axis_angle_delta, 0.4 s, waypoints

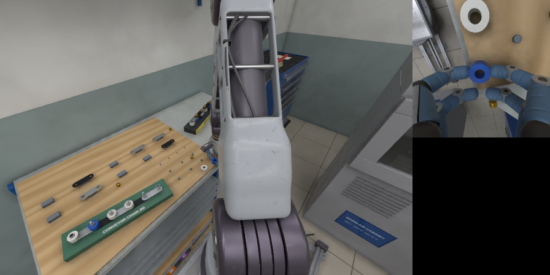R 559 -305 9, 1 0 -100, 98 -19 1, 24, tips 18 -22 130, 18 19 129, -18 14 127, -18 -12 127. Base. Camera 242 127 604, 51 -57 -65, -74 -67 0

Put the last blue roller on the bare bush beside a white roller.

position: 0.3 1.4 5.0; gripper: 0.8; thumb: 0.0 0.8 -0.2; index: 0.0 -1.1 -0.3; middle: 0.0 -0.5 0.0; ring: 0.0 0.5 0.0
